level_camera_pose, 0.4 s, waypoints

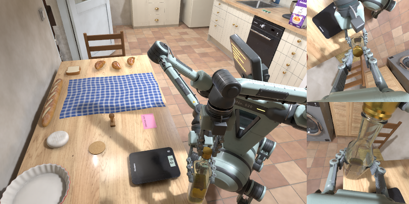R 169 630 378, -6 50 -86, -100 0 6, 60. L 171 493 390, 0 100 0, 100 0 -8, 31. Camera 1579, 0 61 79, 100 0 0
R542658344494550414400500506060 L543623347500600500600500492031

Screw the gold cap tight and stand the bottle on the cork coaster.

R542657345494550414400500506040 L543623347500600499556500417021
